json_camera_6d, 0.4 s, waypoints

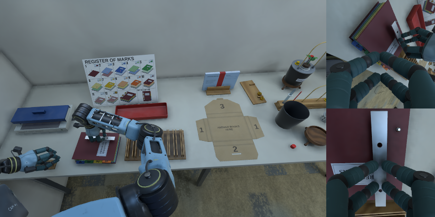R -331 149 925, 4 58 81, 6 -81 58, 3, tips 18 -10 129, 19 9 129, -19 9 129, -19 -10 130. L -482 213 781, 51 2 86, 49 -83 -27, 0, tips 19 5 130, 19 -8 131, -19 -7 131, -19 7 130. Base. Camera 909, -3 -58 -81
{"right": {"position": [-0.331, 0.149, 0.925], "rotation": [-0.997, -0.029, 0.065, 0.061, -0.814, 0.577], "gripper": 0.003, "thumb": [0.018, -0.010, 0.129], "index": [0.019, 0.009, 0.129], "middle": [-0.019, 0.009, 0.129], "ring": [-0.019, -0.010, 0.130]}, "left": {"position": [-0.482, 0.213, 0.781], "rotation": [-0.708, -0.555, 0.436, 0.486, -0.832, -0.268], "gripper": 0.000, "thumb": [0.019, 0.005, 0.130], "index": [0.019, -0.008, 0.131], "middle": [-0.019, -0.007, 0.131], "ring": [-0.019, 0.007, 0.130]}, "base": [0.000, 0.000, 0.000]}

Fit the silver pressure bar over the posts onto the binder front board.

{"right": {"position": [-0.348, 0.145, 0.929], "rotation": [-0.998, -0.032, 0.060, 0.062, -0.807, 0.587], "gripper": 0.000, "thumb": [0.018, -0.005, 0.127], "index": [0.019, 0.000, 0.125], "middle": [-0.019, -0.001, 0.125], "ring": [-0.019, 0.001, 0.125]}, "left": {"position": [-0.482, 0.213, 0.781], "rotation": [-0.708, -0.555, 0.436, 0.486, -0.832, -0.268], "gripper": 0.000, "thumb": [0.019, 0.004, 0.130], "index": [0.019, -0.004, 0.129], "middle": [-0.019, -0.004, 0.129], "ring": [-0.019, 0.003, 0.129]}, "base": [0.000, 0.000, 0.000]}
